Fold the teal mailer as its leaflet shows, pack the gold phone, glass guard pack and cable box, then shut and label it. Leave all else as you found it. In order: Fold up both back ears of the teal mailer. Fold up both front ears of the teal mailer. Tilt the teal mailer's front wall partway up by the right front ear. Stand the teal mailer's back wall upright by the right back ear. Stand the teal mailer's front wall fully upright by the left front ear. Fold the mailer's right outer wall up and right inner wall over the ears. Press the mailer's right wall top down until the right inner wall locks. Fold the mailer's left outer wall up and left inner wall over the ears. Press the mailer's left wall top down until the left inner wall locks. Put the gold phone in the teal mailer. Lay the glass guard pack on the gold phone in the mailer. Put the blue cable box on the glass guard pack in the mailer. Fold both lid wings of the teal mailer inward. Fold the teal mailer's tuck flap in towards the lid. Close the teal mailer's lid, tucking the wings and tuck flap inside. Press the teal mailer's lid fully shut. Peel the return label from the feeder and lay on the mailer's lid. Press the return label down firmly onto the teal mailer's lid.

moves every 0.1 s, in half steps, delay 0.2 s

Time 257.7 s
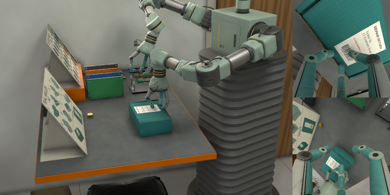C523 R486666722463591483589541522064t500460647i535520646m465520647e501586797 L509696682496600499403496475043t500530646i525485646m475486646e559639631

L507410475t500516500i513493501m487492501
L514392445t500513500m489493500
L521400409t500506500i507496500m494496500
L526424378t500501500e554454419
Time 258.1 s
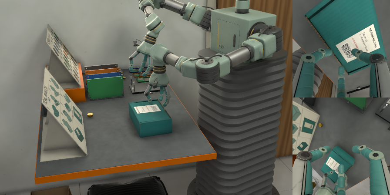C523 R486666722463591483589540522064t500460647i535520646m465520647e501586797 L510686678497600499403497475067t500543647i535480647m464479647e560631628

L530442360
L531452354
L529454353
L531456354
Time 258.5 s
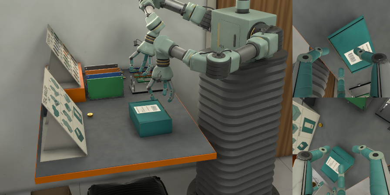C523 R486666722463591483589541522064t500460647i535520646m465520647e501586797 L514675657497600499403497475072t500544647i538478647m462478647e570624614

L531456354
L526464378
L517476422
hold
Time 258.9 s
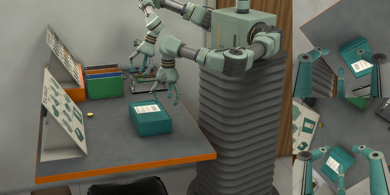C523 R486666722463591483589540522064t500460647i535520646m465520647e501586797 L518669637497600499403497475072t500544647i538478647m462478647e580619605

hold
hold
hold
hold
